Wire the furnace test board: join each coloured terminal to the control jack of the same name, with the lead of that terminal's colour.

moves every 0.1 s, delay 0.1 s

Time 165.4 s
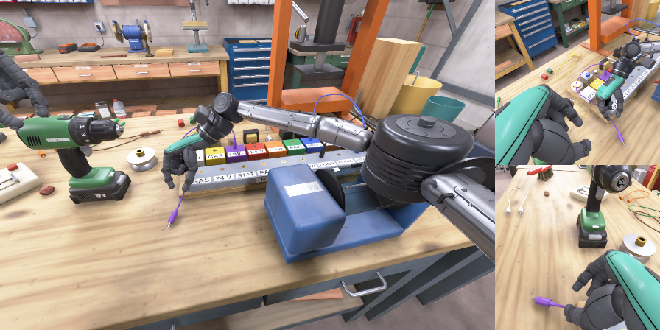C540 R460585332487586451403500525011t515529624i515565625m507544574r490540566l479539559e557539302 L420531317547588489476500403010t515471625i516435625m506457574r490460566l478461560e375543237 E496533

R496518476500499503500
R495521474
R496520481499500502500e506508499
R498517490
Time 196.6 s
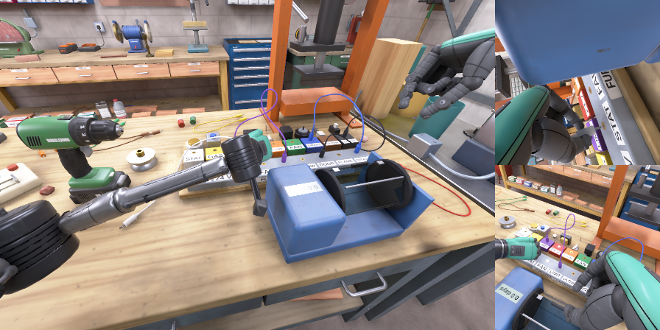C540 R571530327455588483465500594011t515528624i515565626m506544574r490541566l478539560e628529243 L500580359454558567417497445001t518465625i516442625m507456566r490459559l479460554e423564285 E496533

L501497500496500500500
L501495500495500499500
L501495500495500499500
L500496500495500499500
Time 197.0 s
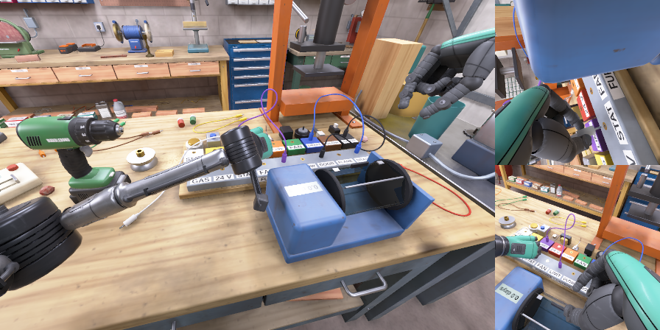C540 R571530327455588483465500594011t515528624i515565626m506544574r490541566l478539560e628529243 L500579359454563562417494445001t518465625i516442625m507456566r490459559l479460554e425563286 E496533

L500497500495500499500
L500500500
L500503500498499500500
hold
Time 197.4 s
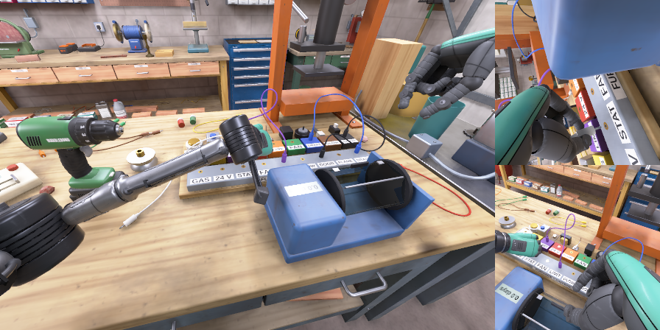C540 R571530327455588483465500594011t515528624i515565626m506544574r490541566l478539560e628529243 L500579358455566559417492445001t518465625i516442625m507456566r490459559l479460554e425562287 E496533

hold
hold
L500503499
L500505499
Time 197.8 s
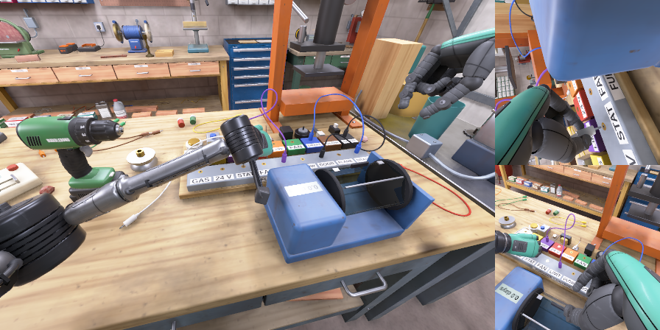C540 R571530327455588483465500594011t515528624i515565626m506544574r490541566l478539560e628529243 L500580358454567558417491445001t518465625i516442625m507456566r490459559l479460554e426563287 E496533

L499505501
L499502503
L499502503
L499501503t500494498i500505499
